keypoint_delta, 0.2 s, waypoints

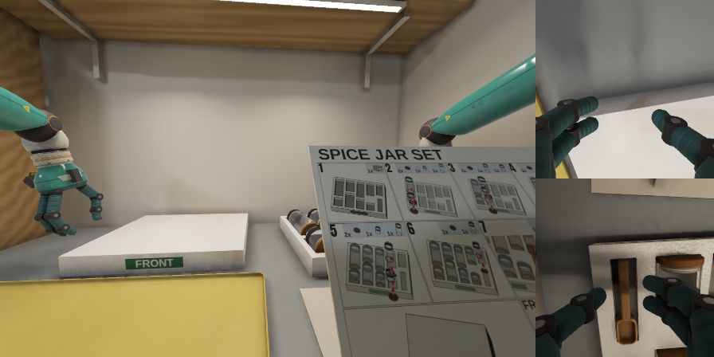R 426 151 456, -3 100 -4, -99 -4 -15, 36, tips 0 -27 146, 12 26 147, -12 26 147. L -468 143 439, 14 97 19, 5 -19 98, 53, tips 0 36 146, 12 -34 147, -12 -34 147. Base. Camera 236, 0 8 100, 100 0 0

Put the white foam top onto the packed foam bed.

R492459500540504509447496495t500473500i500527500m500527500 L497500498506493525502504477t500512500i500487500m500487500 B500500500
